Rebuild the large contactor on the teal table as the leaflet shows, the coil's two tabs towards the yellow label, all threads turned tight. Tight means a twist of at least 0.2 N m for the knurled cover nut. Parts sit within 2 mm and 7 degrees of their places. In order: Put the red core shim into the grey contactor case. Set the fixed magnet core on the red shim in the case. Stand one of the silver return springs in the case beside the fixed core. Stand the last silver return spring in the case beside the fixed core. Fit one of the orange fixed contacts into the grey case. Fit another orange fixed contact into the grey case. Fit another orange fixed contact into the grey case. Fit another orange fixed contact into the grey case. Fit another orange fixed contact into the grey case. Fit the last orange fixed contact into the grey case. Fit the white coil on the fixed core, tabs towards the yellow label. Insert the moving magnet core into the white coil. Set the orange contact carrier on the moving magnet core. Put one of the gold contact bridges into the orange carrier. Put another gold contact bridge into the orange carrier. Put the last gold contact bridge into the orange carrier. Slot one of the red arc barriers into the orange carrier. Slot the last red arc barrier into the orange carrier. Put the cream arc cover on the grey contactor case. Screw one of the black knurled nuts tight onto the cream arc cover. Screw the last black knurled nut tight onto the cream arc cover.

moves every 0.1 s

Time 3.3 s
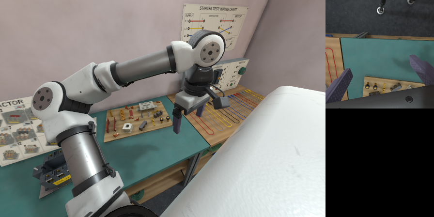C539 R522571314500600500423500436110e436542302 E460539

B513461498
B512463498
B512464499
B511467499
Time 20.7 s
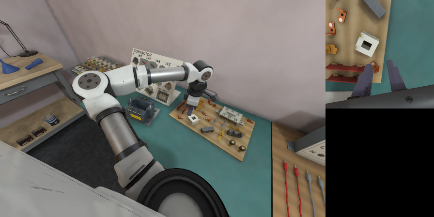C547 R540609342500600500464500407028e452550312 E520547

R563506480
R562506480500499499500
R562507480500498499500
R562508481
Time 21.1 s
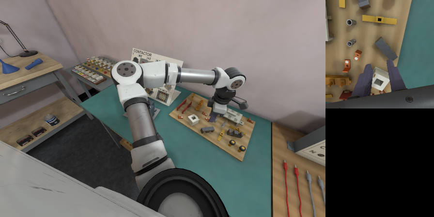C547 R566612334500600500466500406028e473548324 E520547

R561509481500499500500
R557510482500499500500
R551512484500498499500
R543513487
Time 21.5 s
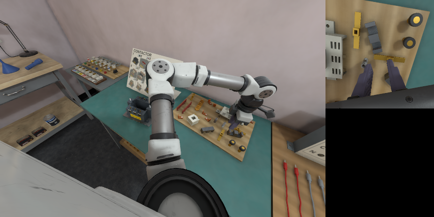C547 R589617326500600499468499405028e497549330 E520547

R534514489
R524515492500499500500
R514515496
R506512498
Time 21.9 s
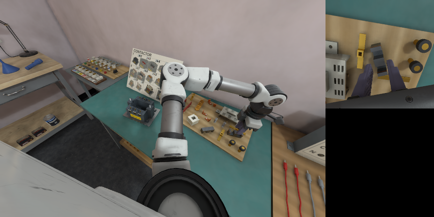C547 R598623323500600499469499405028e509552331 E520547

hold
R500501500
hold
hold
R499503501500500500506
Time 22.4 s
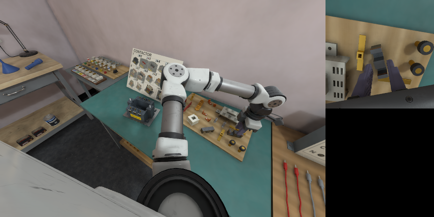C547 R599624323500600499469499405028e510553332 E520547

R498507502
R499510501
R500511500
R500510500
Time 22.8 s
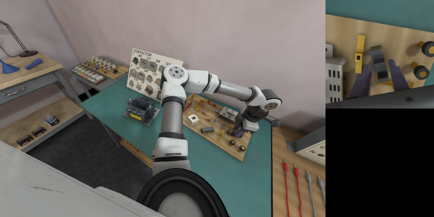C547 R598628324500600499469499405034e510555332 E520547

R499509500
R500507500
R500505500
hold
